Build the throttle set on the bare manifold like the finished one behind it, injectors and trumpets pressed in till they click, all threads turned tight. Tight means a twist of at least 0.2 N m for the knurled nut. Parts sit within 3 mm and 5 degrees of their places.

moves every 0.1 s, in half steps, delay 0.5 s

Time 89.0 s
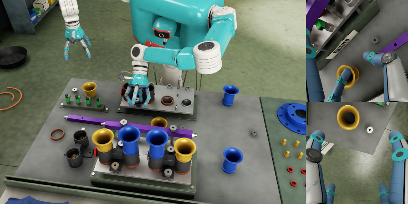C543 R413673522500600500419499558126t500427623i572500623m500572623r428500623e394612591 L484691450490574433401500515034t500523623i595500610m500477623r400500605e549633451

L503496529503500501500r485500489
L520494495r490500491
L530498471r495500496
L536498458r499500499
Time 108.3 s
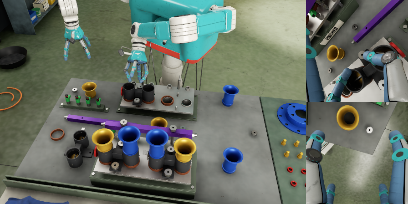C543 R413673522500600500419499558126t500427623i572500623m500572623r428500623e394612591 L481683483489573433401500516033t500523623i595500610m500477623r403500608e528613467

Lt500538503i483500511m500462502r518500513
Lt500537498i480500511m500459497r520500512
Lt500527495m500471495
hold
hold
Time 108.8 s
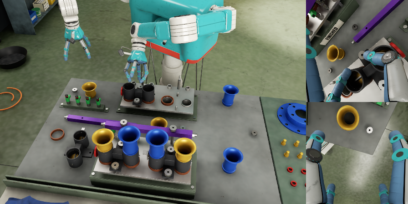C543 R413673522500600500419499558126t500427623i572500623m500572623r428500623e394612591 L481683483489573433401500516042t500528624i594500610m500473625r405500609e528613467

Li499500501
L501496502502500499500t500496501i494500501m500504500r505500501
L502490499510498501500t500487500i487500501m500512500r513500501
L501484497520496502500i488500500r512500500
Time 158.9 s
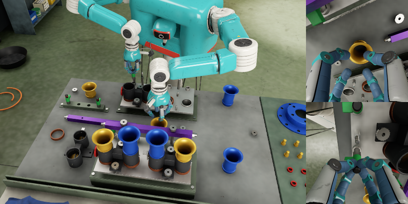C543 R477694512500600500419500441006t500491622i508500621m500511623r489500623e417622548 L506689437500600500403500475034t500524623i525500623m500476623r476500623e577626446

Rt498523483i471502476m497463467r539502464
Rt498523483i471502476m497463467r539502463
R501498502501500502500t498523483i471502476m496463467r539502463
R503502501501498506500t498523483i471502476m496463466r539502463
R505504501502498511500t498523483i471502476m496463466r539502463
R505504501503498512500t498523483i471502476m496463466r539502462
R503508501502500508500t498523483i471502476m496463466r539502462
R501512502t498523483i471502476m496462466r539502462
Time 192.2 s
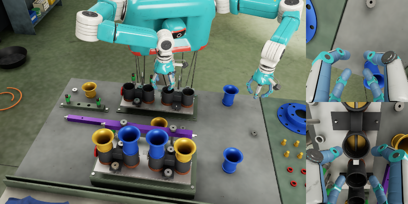C543 R508687481500600500420500440068t500460622i540500623m500541623r460500623e437617482 L613689467500600500451500413034t500524623i525500623m500476623r476500623e650626530

R464500505
R483498503
R497498502
hold
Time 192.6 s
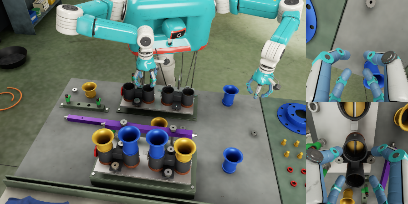C543 R489685484500600500420500440068t500460622i540500623m500541623r460500623e419615489 L613689467500600500451500413034t500524623i525500623m500476623r476500623e650626530

hold
hold
B499500501
B493500507
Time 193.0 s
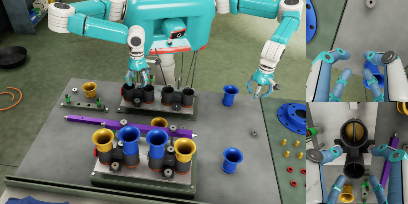C543 R484685484500600500420500440068t500460622i540500623m500541623r460500623e415615491 L613689467500600500451500413034t500524623i525500623m500476623r476500623e650626530

B481500521
L501494509 B468499536
R501494509 B456500548
L500496504 B447500559
L499496503 B443501568
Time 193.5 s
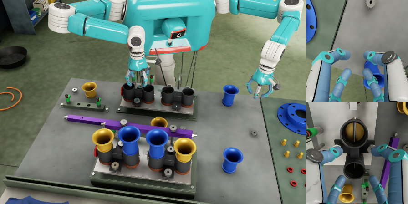C543 R484685484500600500420500440068t500460622i540500623m500541623r460500623e415615492 L613689467500600500451500413034t500524623i525500623m500476623r476500623e650626532

R501498502 L503498501 B442501574
L501498502 B445503575
R502498499 B453503572
B464504566
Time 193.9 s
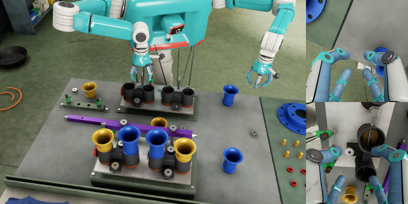C543 R489685497500600500426500433068t500460622i540500623m500541623r460500623e420615498 L619689493500600500460500409034t500524623i525500623m500476623r476500623e649626564

B478505555
L500500496 B494506542
R502500496 B509506528
R500500496 L501502495 B524506515
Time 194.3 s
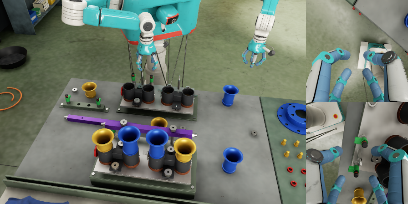C543 R494685517500600500437500423068t500460622i540500623m500541623r460500623e426615507 L624689532500600500473500404034t500524623i525500623m500476623r476500623e643626605

L499498494 B537505507
B548505503
B556505506
B559504508
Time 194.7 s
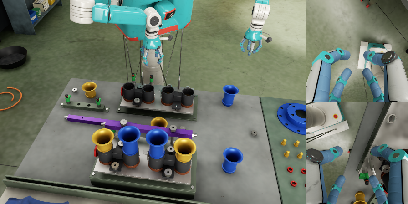C543 R503685523500600500446500416068t500460622i540500623m500541623r460500623e438615502 L630689553500600499485499401034t500524623i525500623m500476623r476500623e642626625

B559504508
B555504506
B548505501
L496496505 B538505495
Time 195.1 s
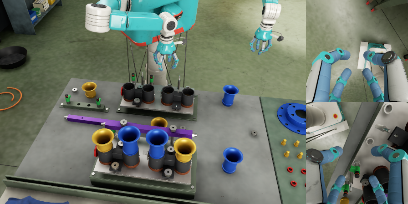C543 R521685508500600500454500411068t500460622i540500623m500541623r460500623e458615481 L644689549500600500493500400034t500524623i525500623m500476623r476500623e652626620

B524506488
B510506480
B503506476
R495496503 B500505477
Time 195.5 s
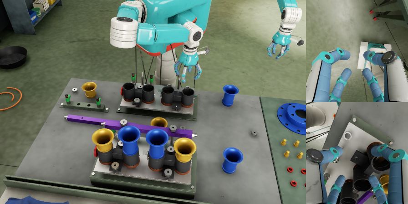C543 R544685489499600500462500408068t500460622i540500623m500541623r460500623e483615458 L664689540500600500502500400034t500524623i525500623m500476623r476500623e664626612

R500498500 B500504468
L499498498 B500503458
B500502449
L499498498 B500500440
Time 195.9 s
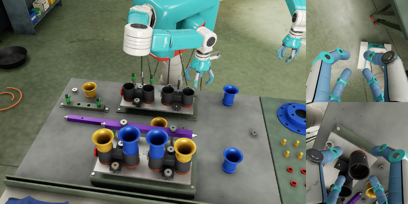C543 R548685483499600500460500408068t500460622i540500623m500541623r460500623e484615454 L668689533500600500501500400034t500524623i525500623m500476623r476500623e669626604

R498498501 B500498433
L499498498 B501496429
B501493427
R499498498 B501491425
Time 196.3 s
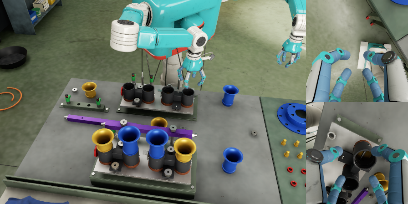C543 R538685483500600500451500413068t500460622i540500623m500541623r460500623e469615462 L663689519500600500490500400034t500524623i525500623m500476623r476500623e671626588

B501489427
B502486433
B501483441
B500481453
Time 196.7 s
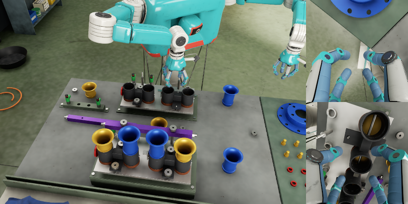C543 R519685485500600500434500425068t500460622i540500623m500541623r460500623e447615479 L649689495500600500470500405034t500524623i525500623m500476623r476500623e671626559

B499479464
B498477470
R500498500 B497475481
B496474489
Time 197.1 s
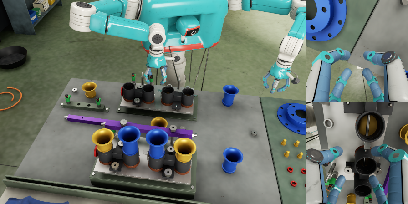C543 R499685490500600500419500442068t500460622i540500623m500541623r460500623e428615500 L628689470500600500449500414034t500524623i525500623m500476623r476500623e665626528

L501496506
hold
hold
hold
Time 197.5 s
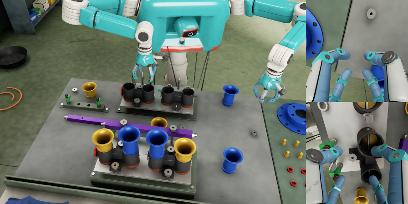C543 R491685493500600500413500451068t500460622i540500623m500541623r460500623e423615509 L617689459500600500440500420034t500524623i525500623m500476623r476500623e661626516

hold
hold
hold
hold
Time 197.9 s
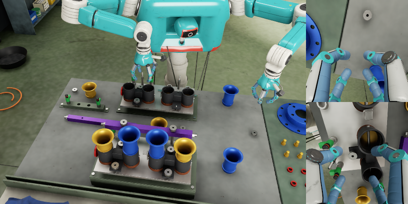C543 R491685493500600500413500451068t500460622i540500623m500541623r460500623e423615509 L616689459500600500439500420034t500524623i525500623m500476623r476500623e661626515

hold
Rt500499501i501500501 B500500500
Rt500496502i506500501m500503501r494500501
Rt500487503i520500501m500512503r481500501
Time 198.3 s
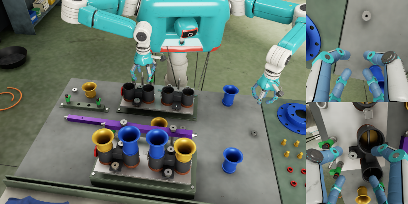C543 R490685493500600500412500452068t500460622i540500623m500541623r460500623e422615510 L616689458500600500439500421034t500524623i525500623m500476623r476500623e660626515

R499496505t500477502i539500495m500523502r463500496 L498496504
Rt500474499i545500488m500527499r459500491
Rt500481497i532500489m500520497r468500488
R502500496i517500490r482500491 L503500498
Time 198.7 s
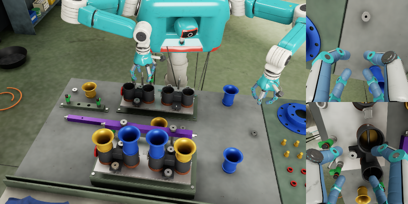C543 R491685492500600500413500451069t500459623i541500623m500541623r459500623e423615508 L617689458500600500440500420034t500524623i525500623m500476623r476500623e661626514

Ri509500493r490500493
Ri506500495r493500495
R498496504t500502500m500497500r495500496
R492498502500504500500t500513500m500489500
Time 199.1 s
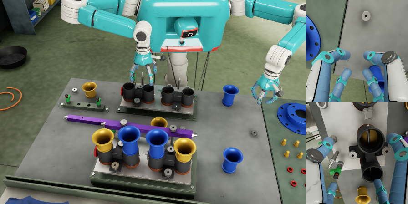C543 R490685493500600500412500452119t500433625i582500618m500566625r420500619e422615510 L616689458500600500439500421034t500524623i525500623m500476623r476500623e660626515

R483498503500508500500m500488500
R470498508501512497500t500511500m500489500r499500499
R460498511501516497500t500507500m500489500
R451498512502522499500t500505500m500489500
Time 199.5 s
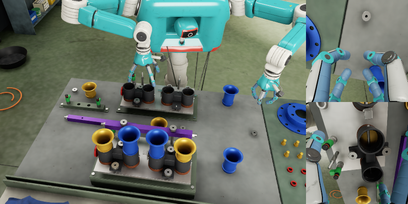C543 R490685493500600500412500452126t500428623i595500609m500572623r406500610e422615510 L616689458500600500439500421034t500524623i525500623m500476623r476500623e660626515

R441498514502526499500t500505500m500489500
R433500516501530497500t500505500m500489500
R429500518502532496500t500507500m500488500
R429502518503532498500t500508500m500488500
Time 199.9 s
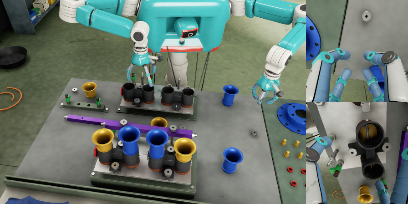C543 R486685494501600501409501458103t500442623i596500609m500558623r404500609e417615515 L616689458500600500439500421034t500524623i525500623m500476623r476500623e660626515

R431502517503532498500t500508500m500488500
R430504515503532498500t500508500m500488500
R428504516503532498500t500510500m500487500
R428506516503532498500t500512500m500494500
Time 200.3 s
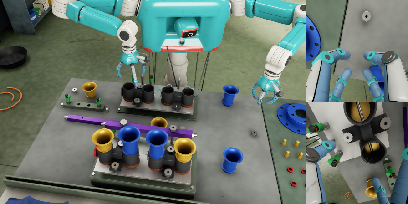C543 R472686497503600501402503478084t500448623i596500609m500545623r404500608e406615528 L616689458500600500439500421034t500524623i525500623m500476623r476500623e660626515

R430508515503530498500t500512500m500494500
R430512515503532498500t500512500
R431516517504532500500t500507497i499500501m500486495r501500501
R433520516504532500500t500502500i501500500m500499500r501500500
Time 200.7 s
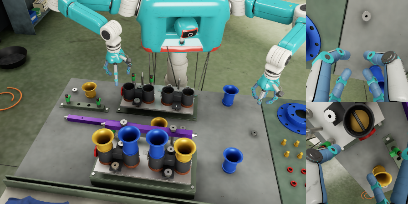C543 R457687500505600503400505503059t500458623i596500609m500531624r404500608e398615544 L616689458500600500439500421034t500524623i525500623m500476623r476500623e660626515

R433520516503530498500t500502500r500500499
R433522516503530498500r499500499
R433522516504532500500r499500500
R435524515504532500500m500501500
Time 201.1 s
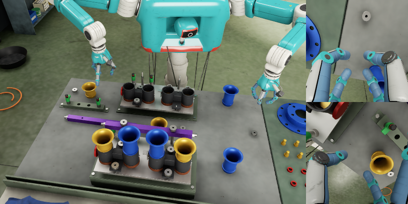C543 R441690504508600505404506527037t500473623i596500609m500524623r404500608e395614557 L616689458500600500439500421034t500524623i525500623m500476623r476500623e660626515

R435526515504532500500
R436528514504532500500
R439530515506532499500
R445538513506530499500
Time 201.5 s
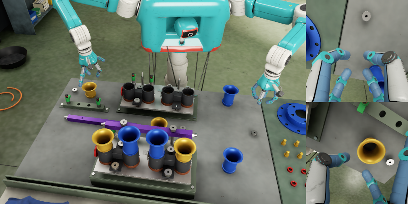C543 R427695507510599506413506550034t500476623i596500609m500523623r404500608e394614566 L616689458500600500439500421034t500524623i525500623m500476623r476500623e660626515

R455544510504528500500
R466546508504526500500
R474542506504522500500
R481532504503518501500
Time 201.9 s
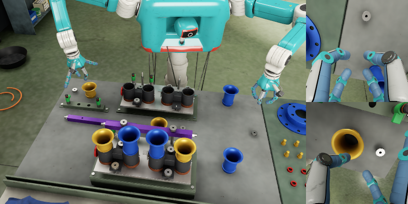C543 R412701510512599507428504570034t500476623i595500609m500523623r404500609e394614569 L616689458500600500439500421034t500524623i525500623m500476623r476500623e660626515

R488524503501514502500
R493512504
R497502502500502500500
hold
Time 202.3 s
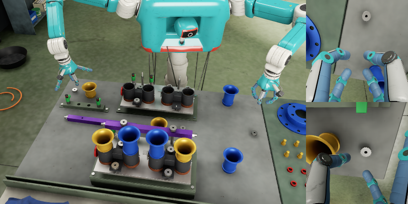C543 R403711512514599508444501583034t500476623i595500609m500523623r404500609e394616565 L616689458500600500439500421034t500524623i525500623m500476623r476500623e660626515

hold
R502498503
hold
R501500502
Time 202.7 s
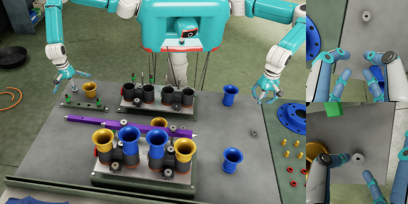C543 R401716513515599508451500587034t500476623i595500609m500523623r404500609e394617564 L616689458500600500439500421034t500524623i525500623m500476623r476500623e660626515

R502508503
R502518503
R502524503
R501524502502500499500
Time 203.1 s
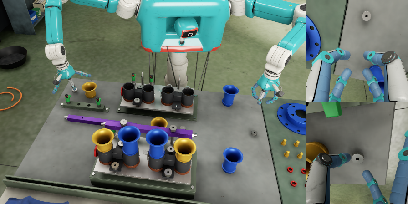C543 R401716513515599508451500587034t500476623i595500609m500523623r404500609e394617564 L616689458500600500439500421034t500524623i525500623m500476623r476500623e660626515

R501520502
R501512502
hold
hold
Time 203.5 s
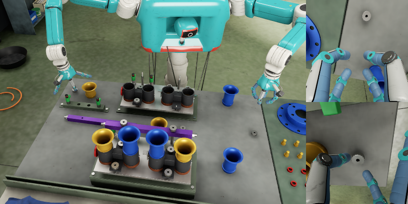C543 R401719513515599508451500587034t500476623i595500609m500523623r404500609e393618562 L616689458500600500439500421034t500524623i525500623m500476623r476500623e660626515

Rt500502500i501500499m500497500
Rt500504500m500495500
Rt500504500m500495500
Rt500504501m500495500
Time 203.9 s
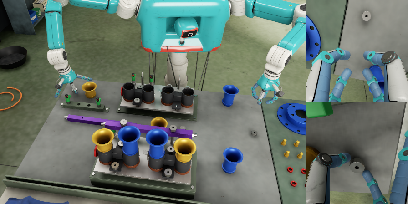C543 R402723513515598509451499587034t500476623i595500609m500523623r404500609e393620560 L616689458500600500439500421034t500524623i525500623m500476623r476500623e660626515

Rt500501500m500498499
Rt500504498i501500499m500492497
Rt500509495i498500502m500486493r503500502
Ri495500504m500487494r506500505
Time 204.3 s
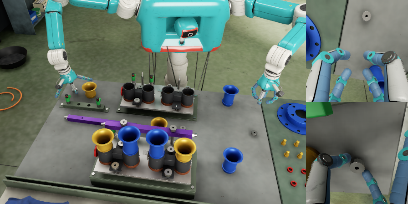C543 R402723513515598509451499587028t500479623i595500610m500521623r404500609e393620560 L616689458500600500439500421034t500524623i525500623m500476623r476500623e660626515

Ri493500505
Ri494500505m500488494r505500504
Ri494500504m500487494r505500504
Rt500509496i494500504r506500504
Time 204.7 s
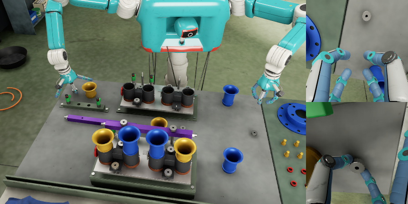C543 R402723513515598509451499587022t500481623i595500610m500517623r404500609e393620560 L616689458500600500439500421034t500524623i525500623m500476623r476500623e660626515

Rr506500504
Ri494500504m500486493r504500502
R503484501r504500502
R505466501t500510496r504500502
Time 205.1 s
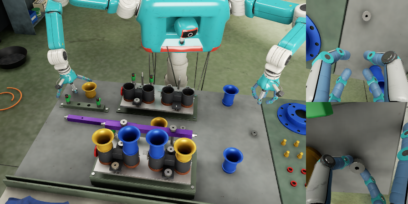C543 R401723513515598509451499587021t500482622i589500615m500516622r410500614e393620560 L616689458500600500439500421034t500524623i525500623m500476623r476500623e660626515

R515446498500494500500t500510495i497500502m500485492r505500503
R527430491500488500500m500484492r505500502
R546422483500486500500t500511495
R563424477500484500500r502500501
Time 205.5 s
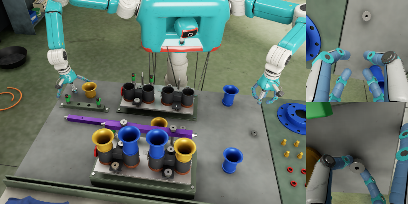C543 R401723513515598509451499587021t500482622i587500616m500516622r417500618e393619561 L616689458500600500439500421034t500524623i525500623m500476623r476500623e660626515

R577436474502482499500r502500501
R587452470502480499500
R592464467500482500500
R596468465499482498500
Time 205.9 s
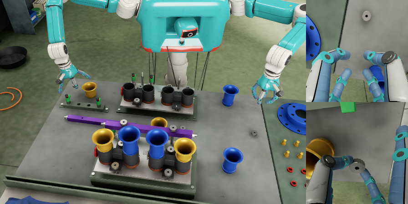C543 R406710511514599510446500584020t500483622i582500619m500516622r423500621e394615565 L616689458500600500439500421034t500524623i525500623m500476623r476500623e660626515

R596468465499482498500
R597470467500482500500e516508424
R597470467500482500500e525504416
R597470467500482500500
